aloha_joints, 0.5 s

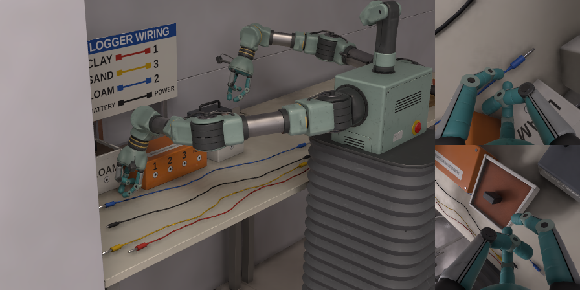R joints 97 11 -87 53 -95 94 -77, 634 14 1048, 0 47 -88, 0 -88 -47, 24, tips 0 28 102, 14 8 147, -14 8 147. L joints 83 65 -91 73 -137 89 65, 547 598 897, 19 30 -93, 17 93 34, 23, tips 0 -28 102, 13 -7 147, -13 -7 147. Torso joints 357. Base. Camera -1030 1785 1821, 65 -66 -37, -71 -70 0
[1.447, 1.132, -1.580, 1.277, -2.391, 1.549, 1.132, 0.16, 0.000, -0.028, 0.102, 0.013, -0.007, 0.147, -0.013, -0.007, 0.147, 1.685, 0.199, -1.519, 0.919, -1.655, 1.637, -1.348, 0.17, 0.000, 0.028, 0.102, 0.014, 0.008, 0.147, -0.014, 0.008, 0.147, 0.357, 0.000, 0.000, 0.000]

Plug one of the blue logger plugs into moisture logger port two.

[1.400, 1.074, -1.565, 1.128, -2.368, 1.491, 1.137, 0.16, 0.000, -0.028, 0.102, 0.013, -0.007, 0.147, -0.013, -0.007, 0.147, 1.685, 0.198, -1.519, 0.918, -1.655, 1.638, -1.349, 0.16, 0.000, 0.028, 0.102, 0.013, 0.008, 0.147, -0.014, 0.008, 0.147, 0.357, 0.000, 0.000, 0.000]
